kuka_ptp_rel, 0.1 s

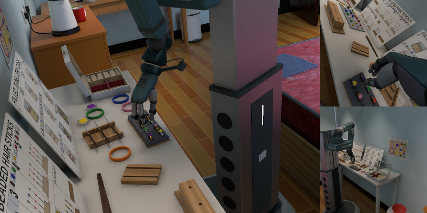R joints -95 71 129 -57 0, 14 358 83, 0 0 -100, -8 100 0, 16, tips 15 32 124, 24 62 125, 6 62 125. Torso joints 881. Base. Camera -725 915 615, 68 -56 -47, -69 -71 -14

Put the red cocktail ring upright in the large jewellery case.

PTP_REL {A1 -0.05, A2 0.00, A3 0.01, A4 -0.01, A5 0.03}
GRIP(15.8)
SET_base({forward -5.9, left 0.1, turn_left -1.52})
